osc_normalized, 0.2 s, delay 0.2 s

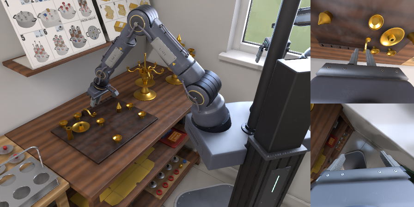R 307 -271 304, 26 -4 -97, -17 -99 0, 110. L 401 610 105, 30 27 -92, -67 75 0, 23. Base. Camera -704 604 799, 81 -23 -54, -25 -97 3

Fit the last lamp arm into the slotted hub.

[0.000, 0.000, 0.000, 0.000, 0.000, 0.000, -1.00, 0.038, 0.056, -0.043, -0.004, -0.001, -0.021, 0.58, 0.000, 0.000, 0.000]
